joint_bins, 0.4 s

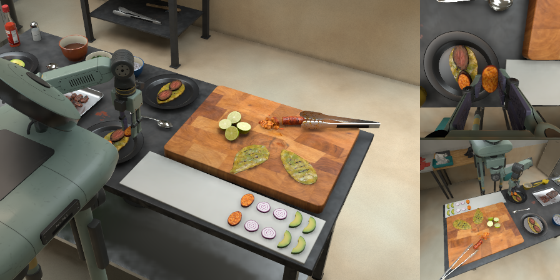R joints -77 109 58 122 56 104 -56, 551 53 109, 0 0 -100, 0 -100 0, 32. Torso joints 533. Base. Camera -512 -810 1228, 67 36 -66, 48 -88 1

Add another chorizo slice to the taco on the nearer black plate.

116 122 139 123 141 126 150 67 128 128 128 128
